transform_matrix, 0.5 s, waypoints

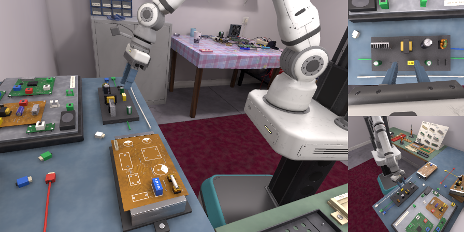R 648 -15 82, 35 13 -93, 34 -94 -1, 38. Camera 566 654 358, -12 -85 -51, -99 8 9
matrix: 0.873 0.339 0.351 0.648 0.312 -0.941 0.132 -0.015 0.375 -0.006 -0.927 0.082; gripper: 0.038

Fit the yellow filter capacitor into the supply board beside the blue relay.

matrix: 0.891 0.280 0.357 0.654 0.259 -0.960 0.106 -0.029 0.372 -0.002 -0.928 0.070
